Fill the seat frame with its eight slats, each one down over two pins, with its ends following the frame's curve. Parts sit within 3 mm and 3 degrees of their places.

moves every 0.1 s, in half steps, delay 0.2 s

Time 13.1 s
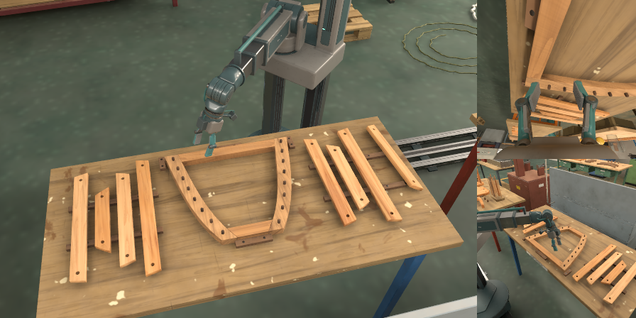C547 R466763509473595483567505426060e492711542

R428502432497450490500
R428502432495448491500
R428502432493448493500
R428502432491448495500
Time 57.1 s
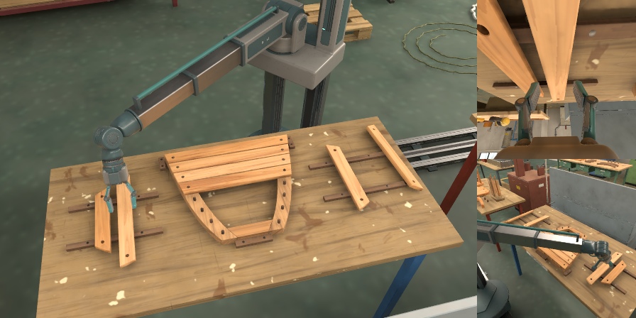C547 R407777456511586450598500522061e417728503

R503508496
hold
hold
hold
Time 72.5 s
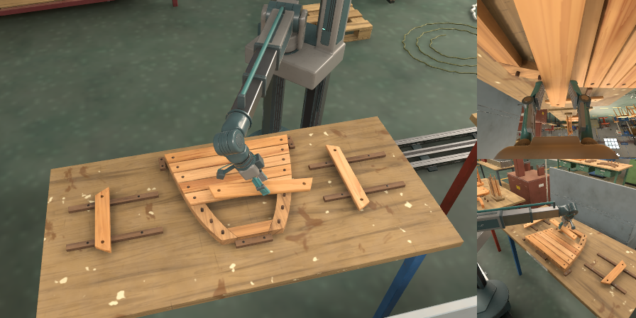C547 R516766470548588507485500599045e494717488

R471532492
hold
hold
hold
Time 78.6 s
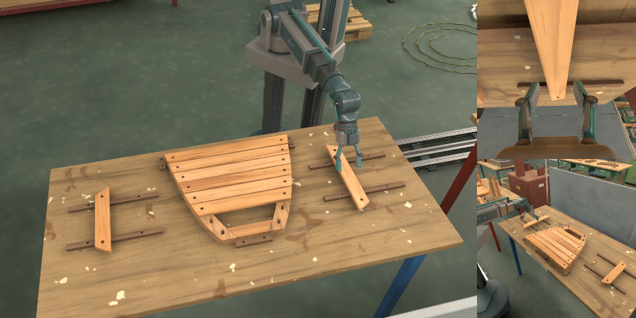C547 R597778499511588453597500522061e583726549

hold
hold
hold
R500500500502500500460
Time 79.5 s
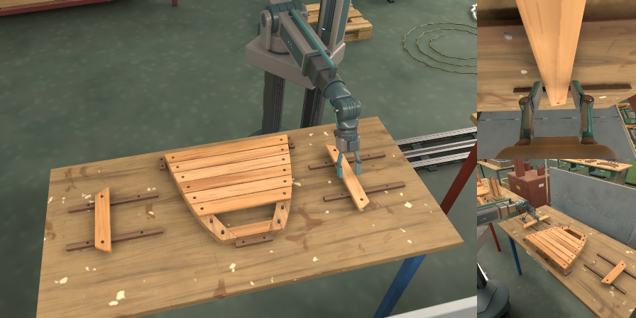C547 R597780498511588454597500522046e583728548

R500498500500500500490
R498484500500500500490
R494464497500502500500
R477440489500512500500
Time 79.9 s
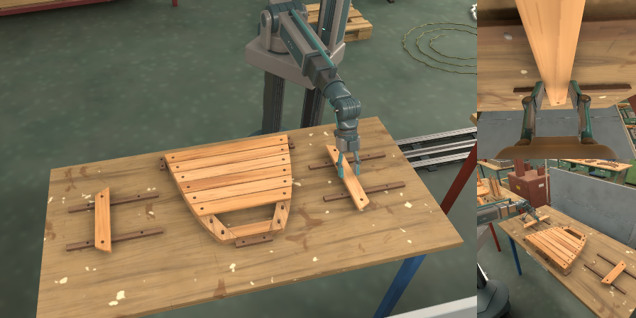C547 R597780498510588454597500522045e583728548

R457426478500524500500
R434434467500536500500
R419450461500544500500
R409466455498546500500
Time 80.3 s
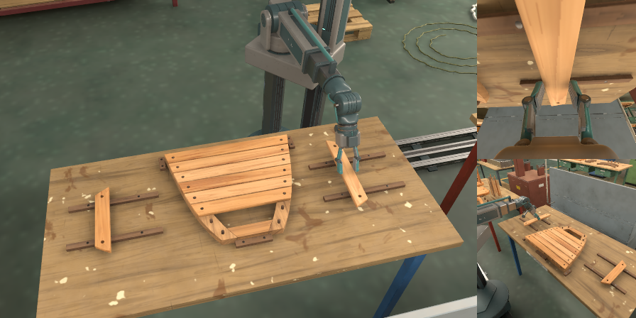C547 R593771496507588453599500515045e581719546

R405478455498548500500
R403484455500548502500
R403490455500548502500
R401492452500548502500
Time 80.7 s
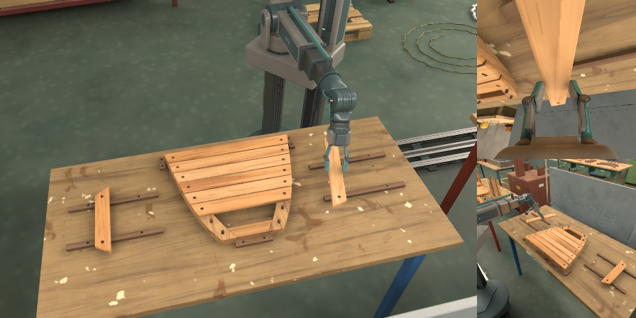C547 R578765489495588453599499489045e575715539

R401494452500548500500
R401494452500550500500
R403496455500550500500
R401498454500548502500
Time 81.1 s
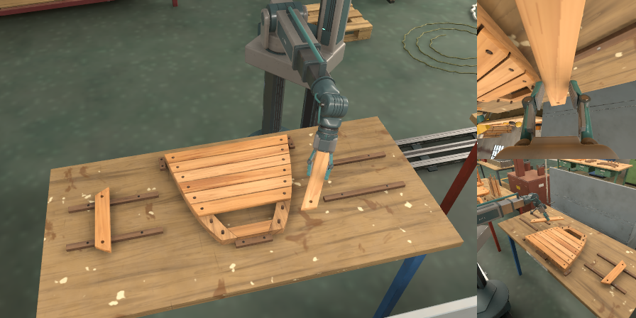C547 R562764481482588456593500462045e567714529

R401498454500548502500
R401498454500548502500
R403498455500548500500
R403500455500548500500
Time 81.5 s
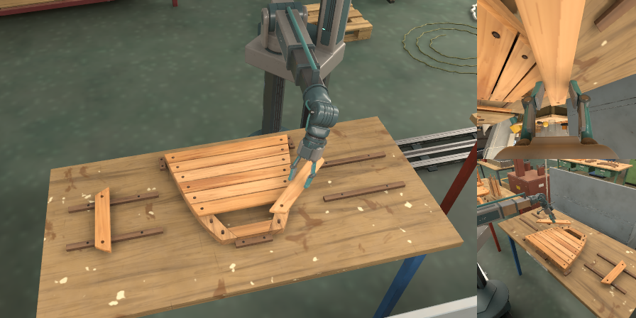C547 R544764472469588464576500435045e559714517

R403502455500548500500
R403502455500548502500
R403502455500548502500
R403504455500548502500
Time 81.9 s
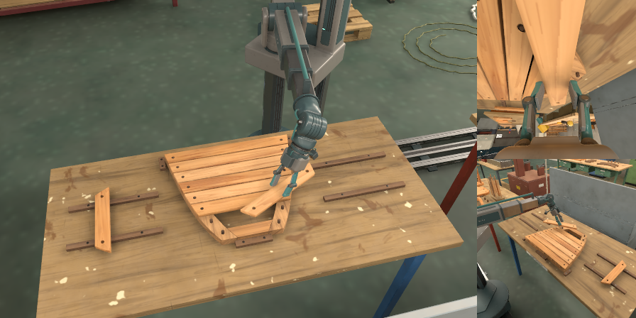C547 R530764465462588472559500419045e550714504

R405510455500548500500
R415522460500542500500
R426532466500534500500
R451538477500522502500
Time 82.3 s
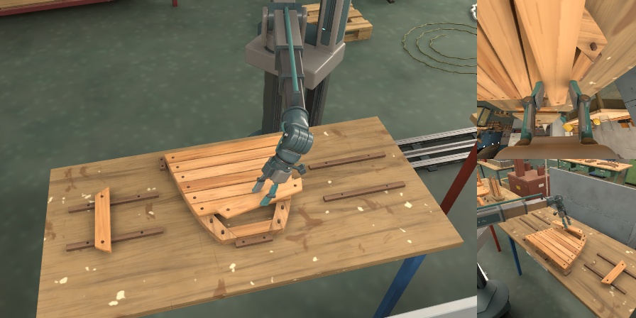C547 R513766457455588485532500405045e539716490

R472536486
R491524495
hold
R500502500
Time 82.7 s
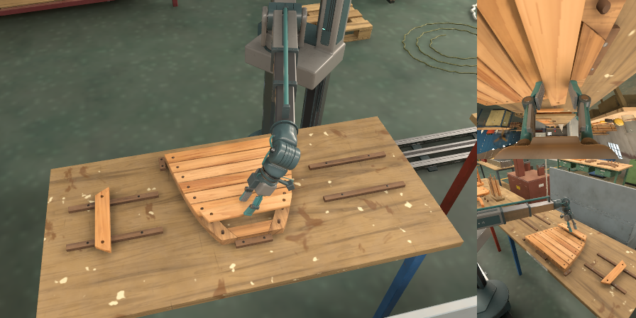C547 R506772454453588490522501403045e535721485

hold
hold
R500502500498500498500
R502506500
R502510500
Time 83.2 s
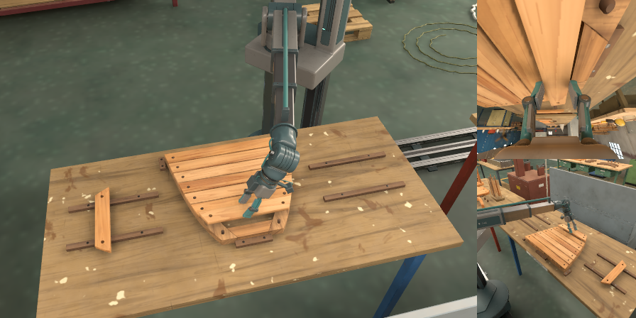C547 R506772454453588489522500403045e535722485

R502514500
R500514500
R500516500
R500512500
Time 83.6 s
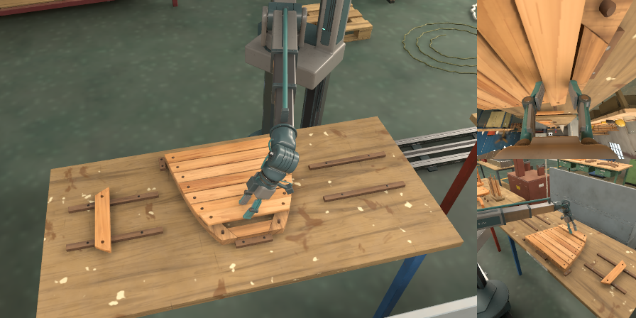C547 R506774454454588489522499402045e535723485

hold
hold
hold
R500502500500500500515
hold
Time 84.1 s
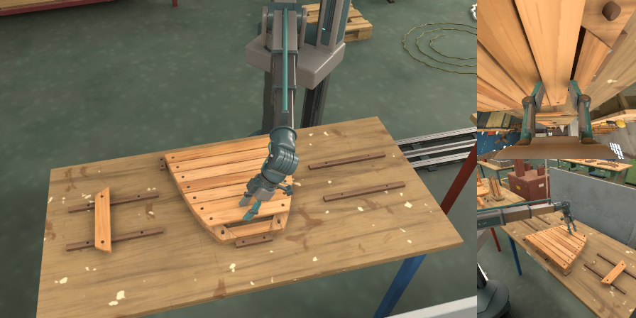C547 R506775454454588489522500403045e535724485

hold
hold
hold
hold
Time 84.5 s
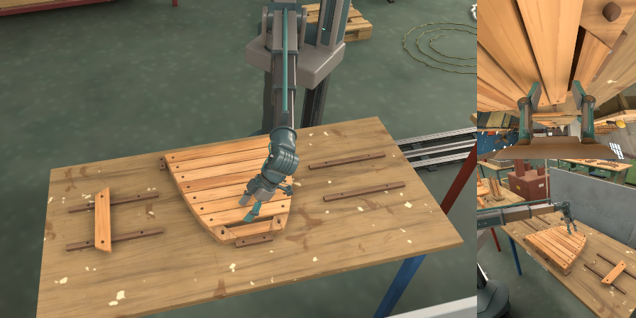C547 R506776454454588489522500402061e535725485

R496492501
R488476500500498500500
R464464501500490500500
R429460503500476500500
R399468502498462500500
